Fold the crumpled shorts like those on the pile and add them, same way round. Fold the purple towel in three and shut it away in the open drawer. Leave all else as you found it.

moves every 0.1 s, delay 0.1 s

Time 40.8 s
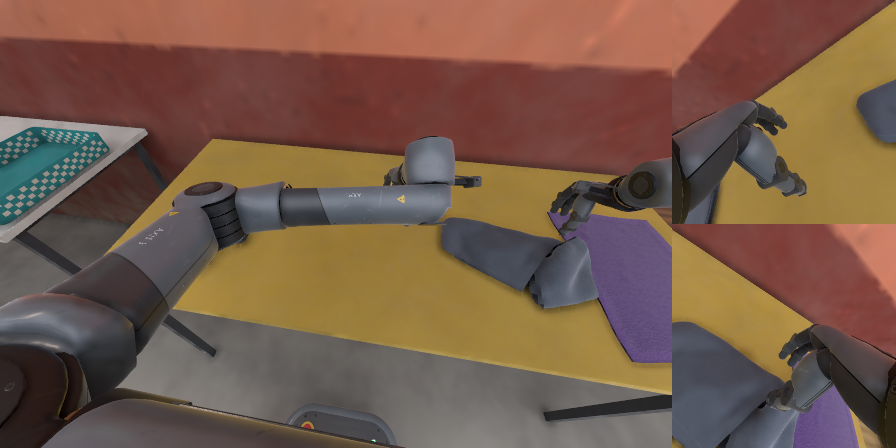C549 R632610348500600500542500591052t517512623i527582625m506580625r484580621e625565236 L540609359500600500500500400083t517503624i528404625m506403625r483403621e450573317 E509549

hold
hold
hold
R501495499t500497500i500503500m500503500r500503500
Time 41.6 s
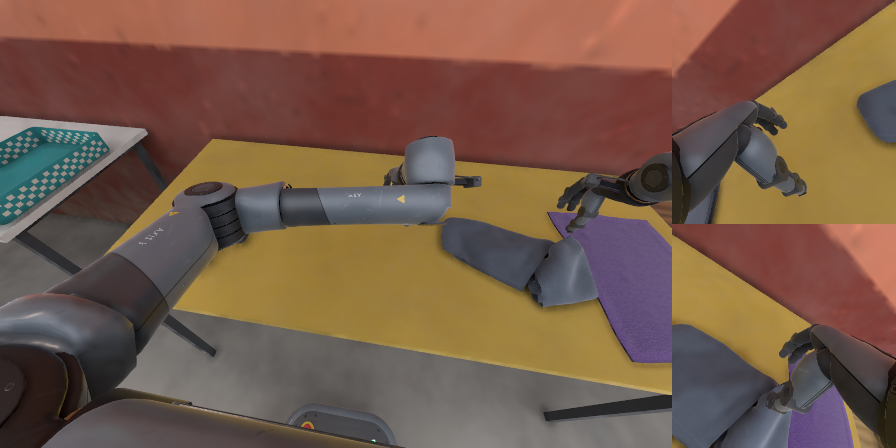C549 R633605347500600500543500590062t517507624i527586625m506587625r484587621e625563236 L540609359500600500500500400083t517503624i528404625m506403625r483403621e450573317 E509549

R505475493500502501500t500497500i500502500m500502500r500502500
R505475492t500492500i501508500m500508500r499508500
R504474491500501500500t500497500i500502500m500502500r500502500
R503475490t500493500i501506500m500506500r499506499
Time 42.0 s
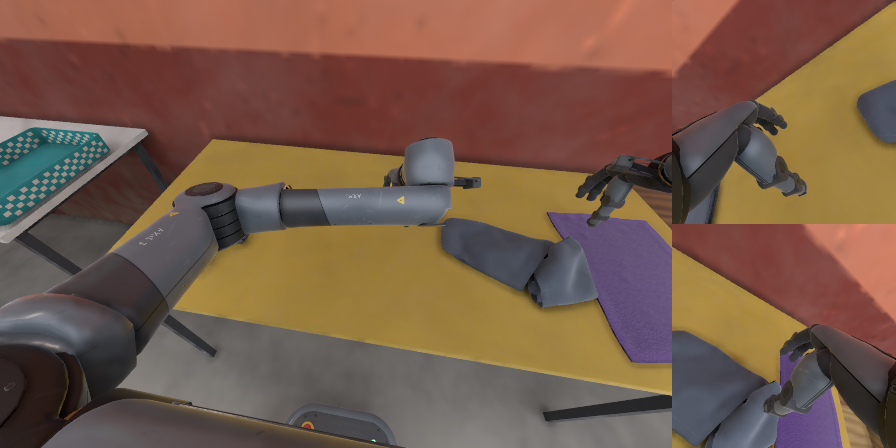C549 R636594343500600500546500589074t517502624i528592625m506592625r483592622e626559234 L540609359500600500500500400083t517503624i528404625m506403625r483403621e450574317 E509549

R504475489499501500500t500497500i500503500m500503500r500503499
R504476489t500492500i501508500m500508500r499508500
R503478489500501500500t500497500i500503500m500504500r500503500
R502483491t500496500i500504500m500505500r500505500
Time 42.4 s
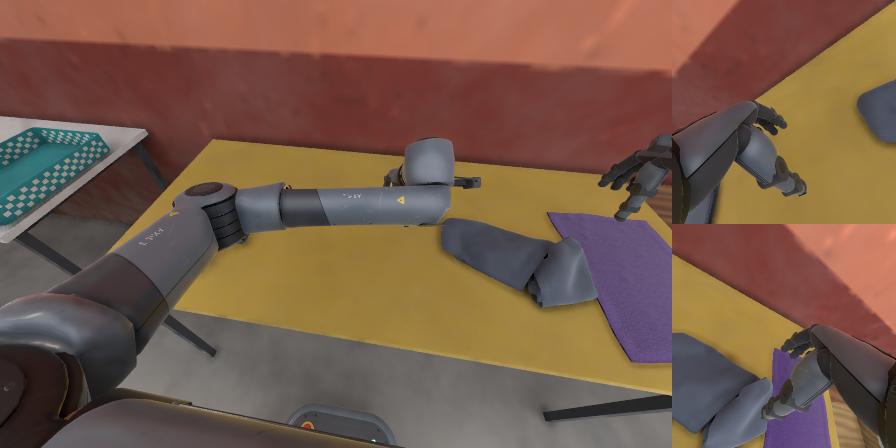C549 R637584339500600500547500589088t516494624i528599625m506598625r483599621e626553230 L540609359500600500500500400083t517503624i528404625m506403625r483403621e450574317 E509549

R501488493
R500494496
R500497499
hold
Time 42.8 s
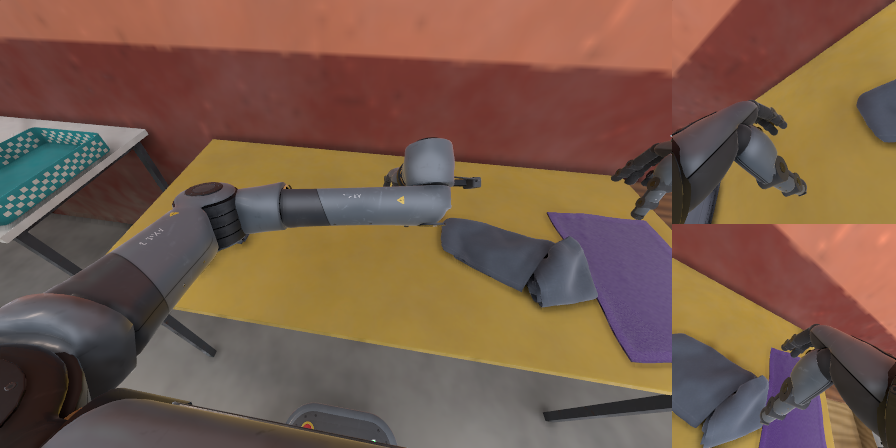C549 R638580336500600500547500588092t516492623i529601625m506602625r482602621e626549228 L540609359500600500500500400083t517503624i528404625m506403625r483403621e450574317 E509549

hold
B501500499
B505500490
B512500474
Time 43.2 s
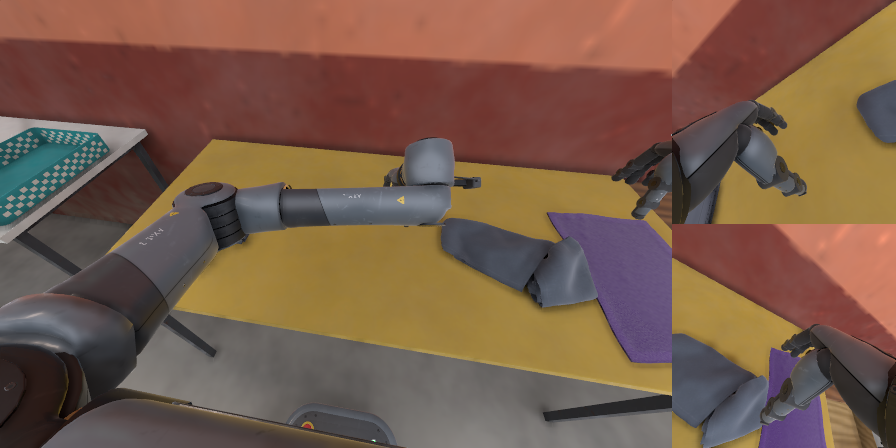C549 R638579336500600500547500588092t516492623i529601625m506602625r482602621e626549228 L540609359500600500500500400083t517503624i528404625m506403625r483403621e450574317 E509549

R502501500 L501501501 B520499455
B527499441
L504501501 B530498435
R502501500 B529498437
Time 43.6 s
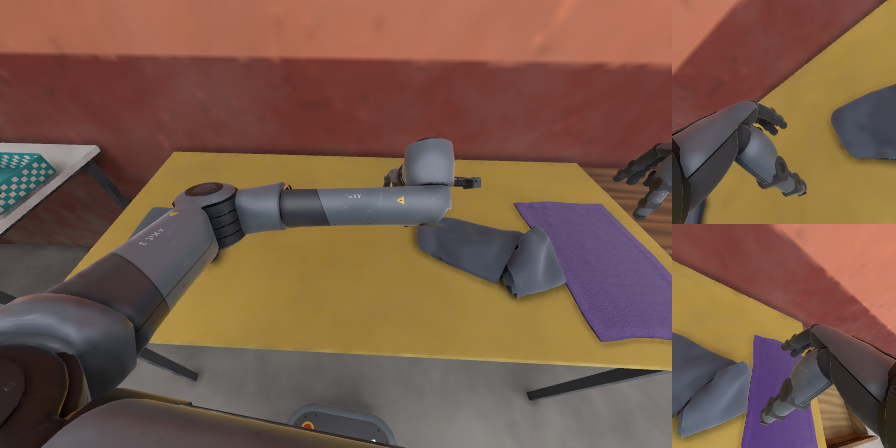C549 R638579336500600500547500588092t516492623i529601625m506602625r482602621e626548229 L540609359500600500500500400083t517503624i528404625m506403625r483403621e447574315 E509549

B526498445
B520499459
R497498499 L498499498 B512500476
L497499499
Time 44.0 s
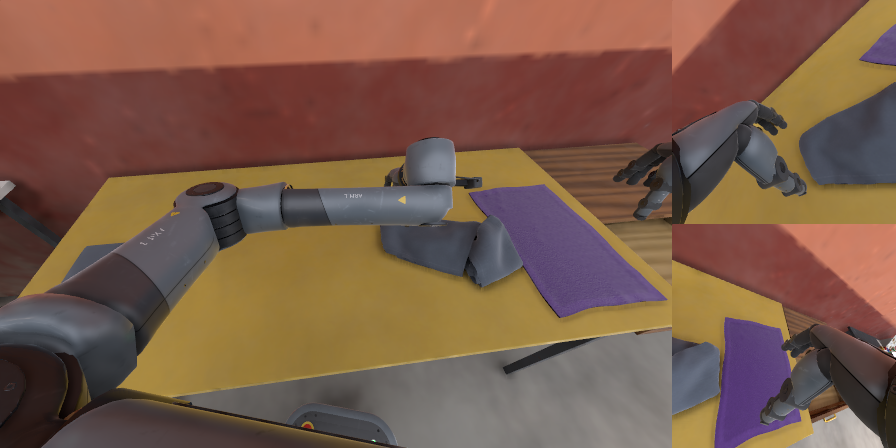C549 R638580336500600500547500588092t516492623i529601625m506602625r482602621e625548227 L540610358500600500500500400083t517503624i528404625m506403625r483403621e449574316 E509549

R497498500 L496499499
hold
hold
hold
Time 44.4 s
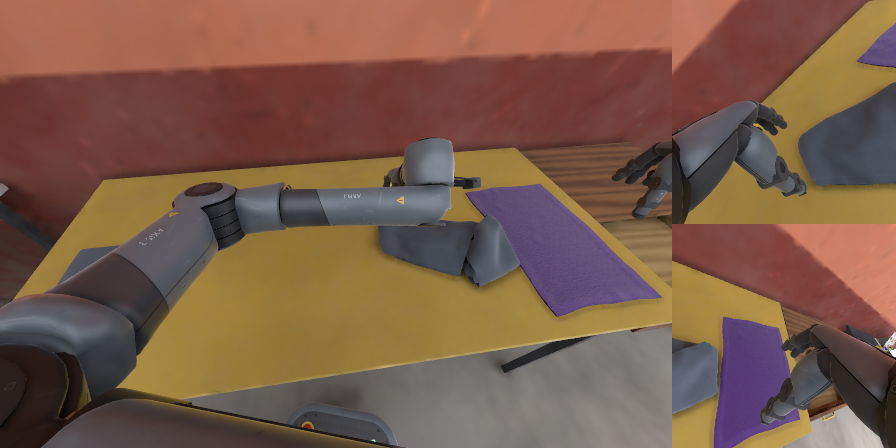C549 R638579336500600500547500588092t516492623i529601625m506602625r482602621e626549228 L540609359500600500500500400083t517503624i528404625m506403625r483403621e450574318 E509549

hold
hold
hold
hold
